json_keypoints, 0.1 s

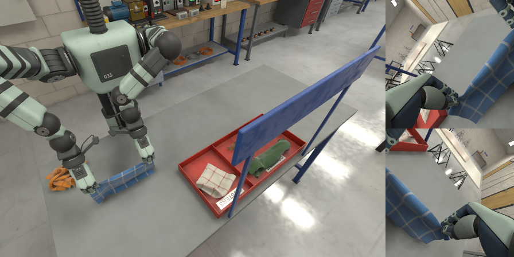R 442 -258 124, -10 -1 -99, 99 -2 -10, 0, tips 12 34 105, 19 41 105, 4 42 106, -10 38 103. L 441 -60 122, -11 -1 -99, -99 2 11, 0, tips 13 -33 106, 18 -43 106, 5 -43 106, -10 -38 102. Base. Camera 922 -155 770, -58 39 -72, 57 82 -1
{"right": {"points": [453.9, -256.8, 243.2, 431.8, -257.4, 124.9, 451.7, -257.7, 122.8], "thumb": [11.6, 33.8, 105.1], "index": [19.0, 40.9, 105.2], "middle": [4.5, 42.0, 105.8], "ring": [-10.2, 38.0, 102.5]}, "left": {"points": [453.4, -59.0, 241.5, 430.8, -59.7, 123.3, 450.6, -60.0, 121.1], "thumb": [12.8, -32.9, 105.7], "index": [18.1, -43.0, 105.8], "middle": [4.9, -43.1, 105.8], "ring": [-10.2, -38.5, 101.9]}, "base": [0.0, 0.0, 0.000]}

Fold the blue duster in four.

{"right": {"points": [465.2, -257.9, 236.1, 441.5, -258.2, 118.0, 461.3, -258.5, 115.7], "thumb": [16.5, 64.7, 88.8], "index": [14.8, 23.2, 95.9], "middle": [4.0, 32.1, 100.0], "ring": [-10.2, 37.9, 102.5]}, "left": {"points": [466.2, -59.0, 235.5, 441.2, -60.0, 117.7, 461.0, -60.3, 115.2], "thumb": [16.8, -66.0, 88.7], "index": [15.9, -24.5, 96.6], "middle": [4.3, -33.8, 100.7], "ring": [-10.2, -38.4, 101.9]}, "base": [0.0, -0.1, 0.000]}
